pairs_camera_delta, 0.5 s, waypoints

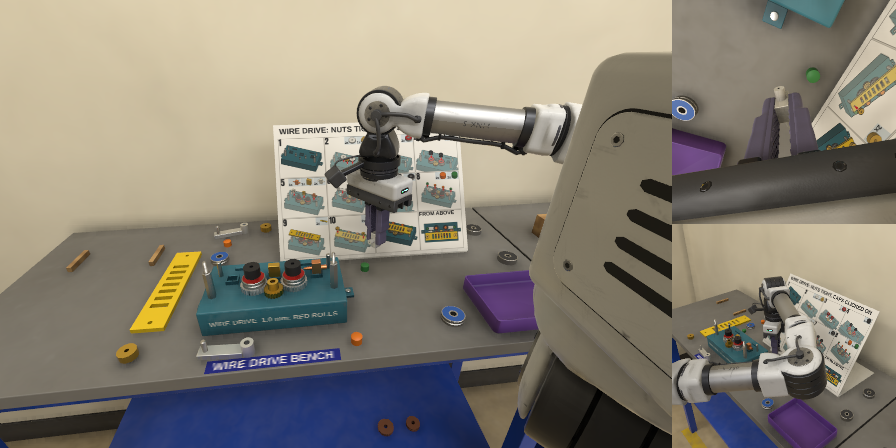R 75 22 610, 3 88 47, -66 -34 67, 11. Base. Camera 412, -1 -88 -47

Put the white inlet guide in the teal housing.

position x=-197 y=+9 z=-53 rotation rx=+0.9 ry=+23.0 rz=+13.0 grip=-11 | base forward=+0 left=+0 turn_left=+0.0
